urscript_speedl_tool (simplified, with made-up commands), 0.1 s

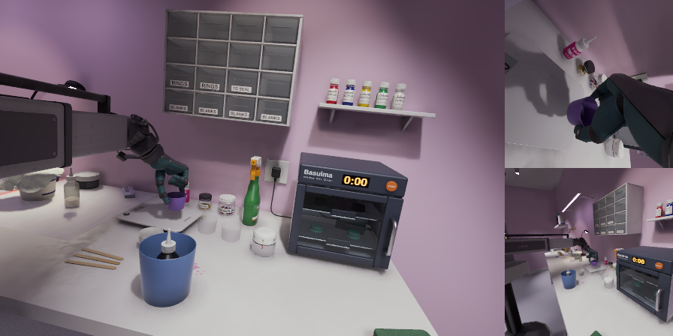R -204 272 764, 31 93 -19, 50 1 87, 28, tips 15 12 122, 15 79 123, 7 33 70, -8 28 64, -17 31 56. Camera 360, 2 21 98, 99 -10 0

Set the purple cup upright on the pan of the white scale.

speedl(in_tool([0.108, 0.013, 0.034, -0.05, 0.00, -0.07]), a=5)
rq_move(219)
set_thumb([0.000, 0.000, 0.000])
set_index([0.000, 0.000, 0.000])
set_middle([0.000, 0.000, 0.000])
set_ring([0.000, 0.000, 0.000])
set_little([0.000, 0.000, 0.000])
